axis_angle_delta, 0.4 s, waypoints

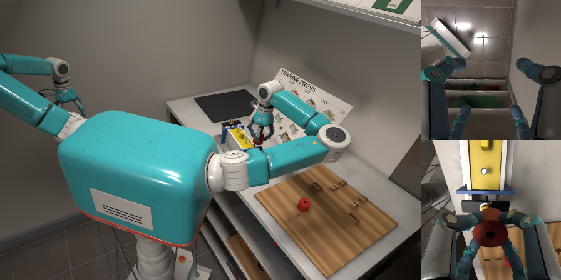R 407 -309 194, 0 0 -100, -8 -100 0, 36, tips 0 -24 123, 24 0 123, 0 25 123, -25 0 123. L 250 504 189, 0 0 -100, -7 100 0, 89, tips 0 51 123, 51 0 123, 0 -51 123, -51 0 123. Base. Camera -474 -339 831, 76 21 -62, 31 -95 6

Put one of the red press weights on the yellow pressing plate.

right position: 9.9 9.4 3.5; rotation: -0.54 -0.20 -0.82 0.7; gripper: 2.1; thumb: 0.0 1.4 -0.6; index: -1.8 0.0 -0.9; middle: 0.0 -1.9 -0.9; ring: 1.9 0.0 -0.8
left position: 0.0 0.0 0.0; rotation: -0.74 0.65 -0.17 0.1; gripper: 9.0; thumb: 0.0 0.0 0.0; index: 0.1 0.0 0.0; middle: 0.0 0.0 0.0; ring: 0.0 0.0 0.0
base: 0.0 0.0 0.0
